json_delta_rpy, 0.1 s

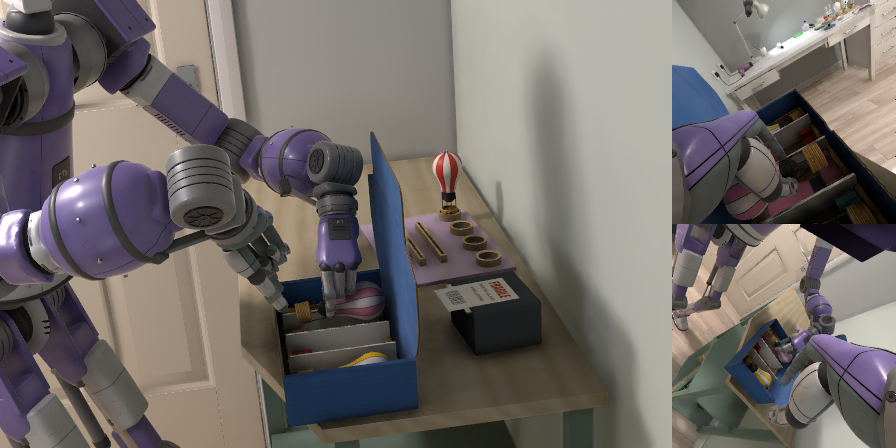R 508 -301 271, 38 17 -91, -41 91 0, 18, tips 15 24 125, 15 70 126, 6 43 74, -10 40 66. L 465 12 87, -10 -7 -99, -39 92 -3, 11, tips 15 -29 124, 15 -64 125, 6 -45 63, -11 -43 56. Base. Camera 928 -1326 815, -29 88 -39, 96 28 -9

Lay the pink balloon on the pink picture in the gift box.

{"right": {"grip": 0.18}, "left": {"position": {"x": -0.1, "y": 1.0, "z": -5.1}, "rotation": {"roll": 0.0, "pitch": 0.3, "yaw": -0.3}, "grip": 0.00}}
